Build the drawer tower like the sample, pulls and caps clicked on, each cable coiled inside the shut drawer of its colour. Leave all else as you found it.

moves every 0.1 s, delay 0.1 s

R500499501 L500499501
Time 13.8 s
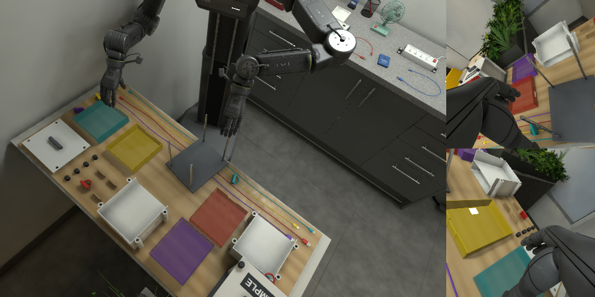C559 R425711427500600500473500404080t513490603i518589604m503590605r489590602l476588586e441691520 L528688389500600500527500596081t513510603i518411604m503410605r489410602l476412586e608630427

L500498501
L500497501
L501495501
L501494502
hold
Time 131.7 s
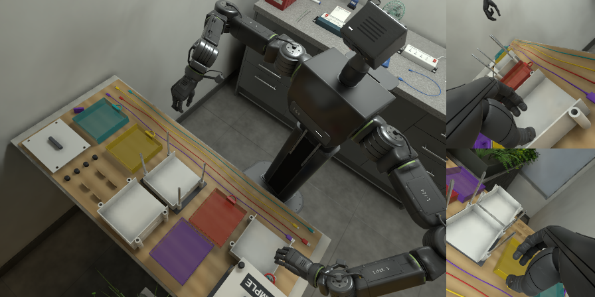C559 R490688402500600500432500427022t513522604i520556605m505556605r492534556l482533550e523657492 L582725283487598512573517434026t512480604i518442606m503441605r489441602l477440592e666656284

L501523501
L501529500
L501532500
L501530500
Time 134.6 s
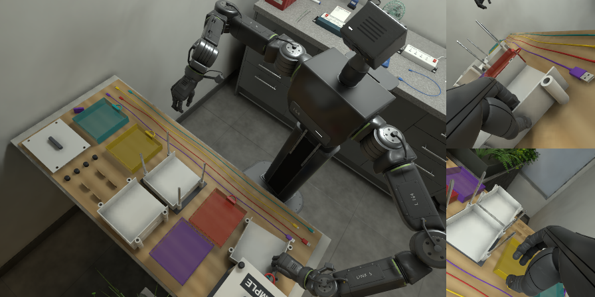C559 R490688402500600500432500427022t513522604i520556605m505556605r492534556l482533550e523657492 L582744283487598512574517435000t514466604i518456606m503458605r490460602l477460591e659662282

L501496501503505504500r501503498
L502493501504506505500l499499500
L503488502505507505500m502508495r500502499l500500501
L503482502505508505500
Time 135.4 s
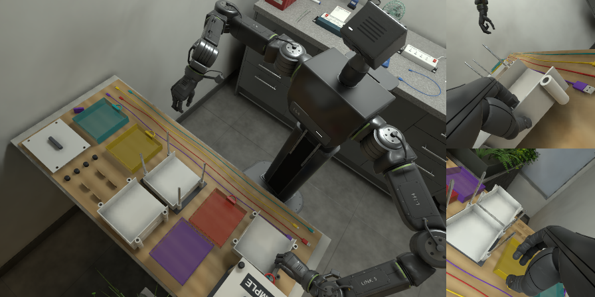C559 R490688402500600500432500427022t513522604i520556605m505556605r492534556l482533550e523657492 L582734284481596522562529427000t514466604i518456606m502459605r489460602l477460592e661662283

L497439506
L495434507
L493432508
L490433509
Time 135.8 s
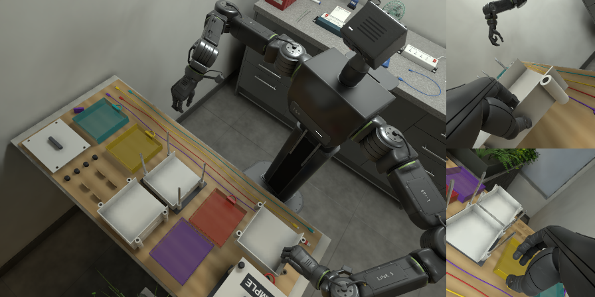C559 R490688402500600500432500427022t513522604i520556605m505556605r492534556l482533550e523657492 L581714286480595523560531426000t514467604i518456606m502459604r489460601l477461591e666657284

L484439513e493482499
L478447517t502468480i497524487
L470458523501501501500
L463468527
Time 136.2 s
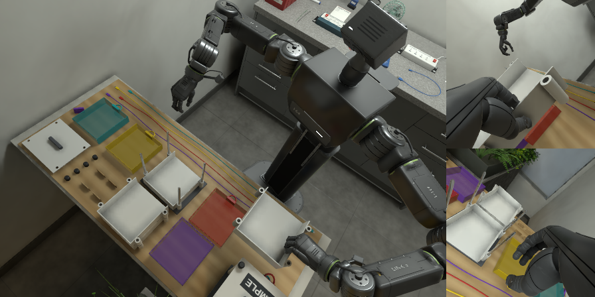C559 R490688402500600500432500427022t513522604i520556605m505556605r492534556l482533550e523656492 L576692290480595523560531426000t514467604i518456606m502459604r489460601l477461591e666651284

L456480533
L450489537501500502500
L446495540
L444499541502501502500e446491500
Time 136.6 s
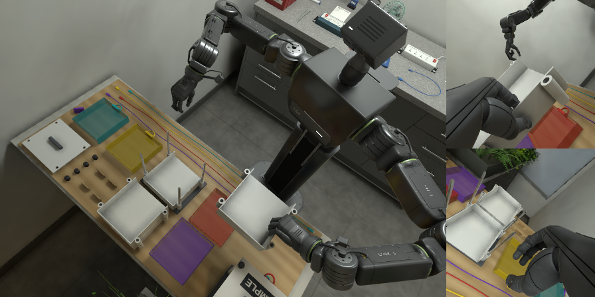C559 R490688402500600500432500427022t513522604i520556605m505556605r492534556l482533550e523656492 L558683302480595524559532426000t514467604i518457606m502459604r489460601l477461591e649645282

L444501542e443491504
L444502542501500502500
L443502542501500503500
L443502542
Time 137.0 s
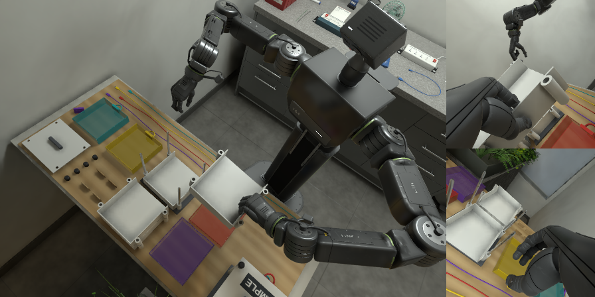C559 R490688402500600500432500427022t513522604i520556605m505556605r492534556l482533550e523657492 L540684314480594526559533426000t514467604i518457606m502459604r489460601l477461591e634642283

L443502542
L444502542501500502500
L448502539
L452503536501500502500
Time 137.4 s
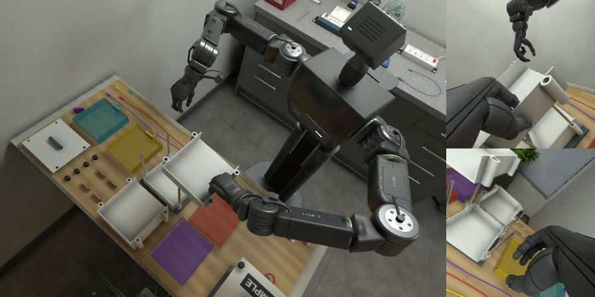C559 R490688402500600500432500427022t513522604i520556605m505556605r492534556l482533550e523657492 L519684329479594527558534426000t514467604i518457606m502459604r489460601l477461591e613642289

L460503530501500503500t501467480i497525486r500501500
L469503524
L479503516
L487502509
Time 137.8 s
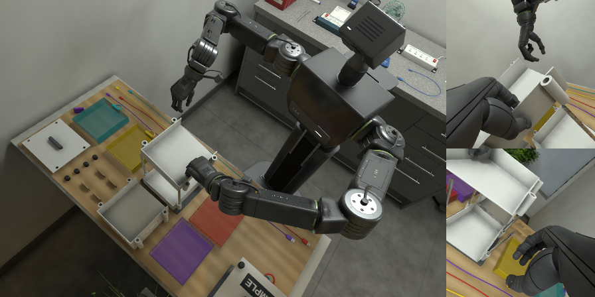C559 R490688402500600500432500427022t513522604i520556605m505556605r492534556l482533550e523657492 L503685341477593528557536426000t513467604i518457606m502459604r489460602l477461591e596645299

L494501504
hold
hold
hold
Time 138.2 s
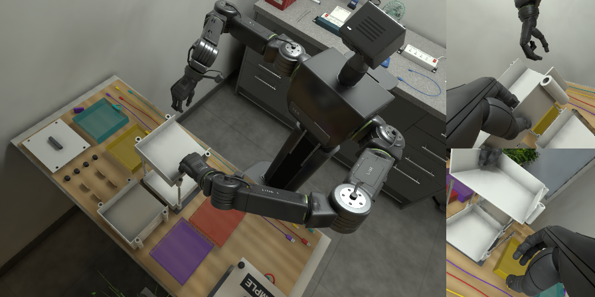C559 R490688402500600500432500427022t513522604i520556605m505556605r492534556l482533550e523657492 L500686343477593528557536426000t513467604i518457606m502459604r489460602l477461591e594645301

Lt501468481r501502499l499500500
hold
L502498499
L503498499
